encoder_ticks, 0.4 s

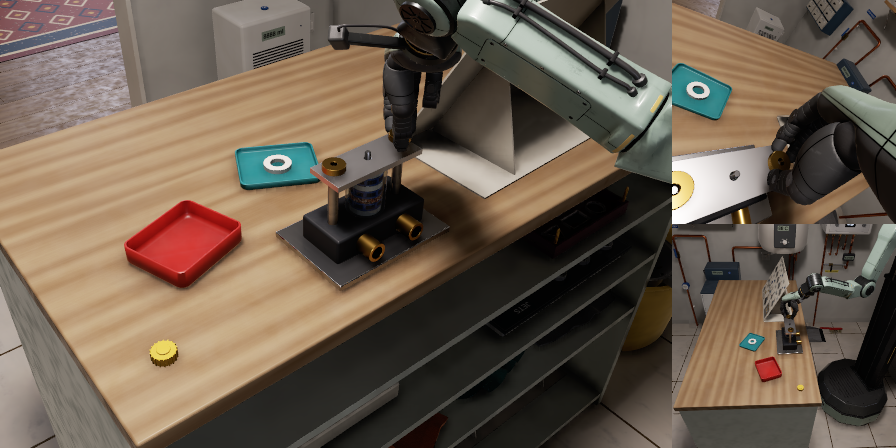R joints -9 11 100 -34 -95 58, 602 -24 149, -1 0 -100, 54 -84 0, 20, tips 19 37 148, 31 76 150, 7 75 149, -13 49 75. Torso joints 834. Camera 208 685 628, 45 -64 -62, -81 -58 2
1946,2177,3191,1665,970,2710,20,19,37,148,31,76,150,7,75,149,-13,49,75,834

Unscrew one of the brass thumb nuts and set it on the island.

2035,2110,3281,1877,1137,2315,5,21,57,141,30,66,147,7,67,146,-13,50,71,835
